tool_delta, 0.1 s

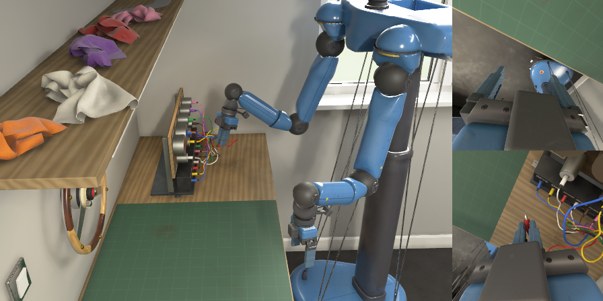R -48 887 1702, -26 95 -19, -62 -1 79, 11. L 211 976 1096, 0 100 0, -26 0 97, 94. Base. Camera 1958, -2 48 88, 100 3 0

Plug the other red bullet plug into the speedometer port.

R546515492490498535489 L500500500 B500500500
